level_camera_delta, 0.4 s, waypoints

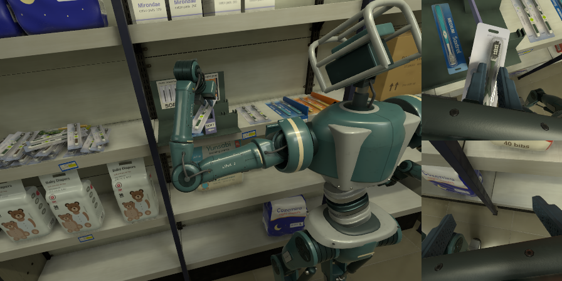R 728 803 889, -34 77 55, 85 0 53, 110. L -38 275 794, 21 71 67, 95 0 -30, 17. Base. Camera 1595, -5 48 88, 100 9 0

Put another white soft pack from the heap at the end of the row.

R500500500 L578516629487467500497 B500500500
